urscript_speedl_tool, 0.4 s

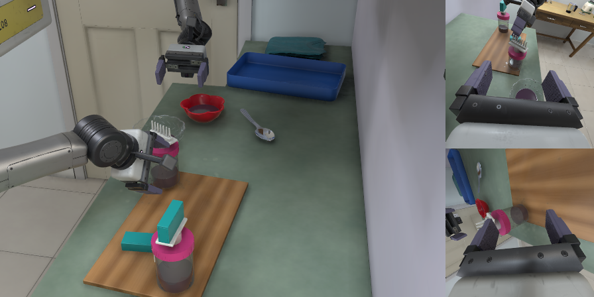R -143 570 852, 45 70 56, -13 67 -73, 88. L -109 492 1131, -17 26 -95, -98 0 18, 94. Base. Camera 690, 0 53 85, 100 1 0

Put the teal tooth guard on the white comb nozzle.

speedl(in_tool([0.033, 0.114, -0.040, -0.82, 0.01, 1.34]), a=5) # right
rq_move(17) # right
speedl(in_tool([0.000, 0.000, 0.000, 0.00, 0.00, 0.00]), a=5) # left
rq_move(0) # left
set_base([0.000, 0.000, 0.000])
